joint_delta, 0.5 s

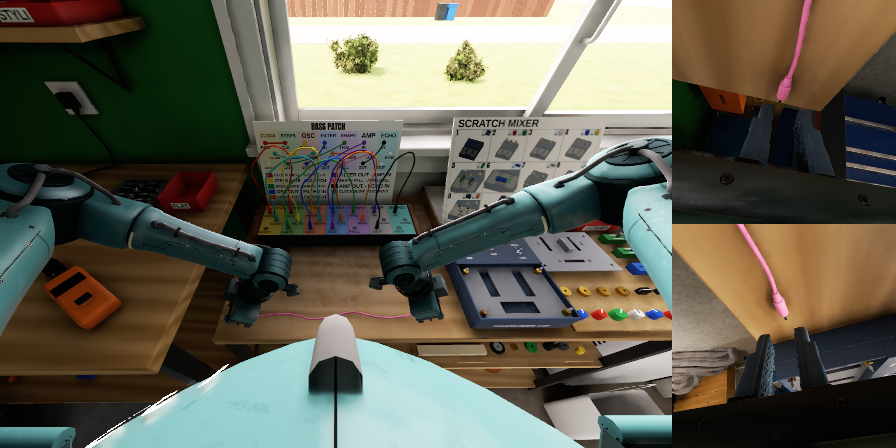R joints 91 27 -128 116 74 -91 6, 338 -226 55, 0 -56 -83, 100 -4 3, 21. L joints 85 29 -124 114 70 -96 3, 334 236 43, -1 60 -80, -100 -2 0, 21. Torso joints 371. Base. Head 0 46. Camera 110 0 560, 70 0 -72, 0 -100 0

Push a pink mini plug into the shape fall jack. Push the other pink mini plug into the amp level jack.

R478472488469496492483500 L497498498497498501498500 B500500500 E500500
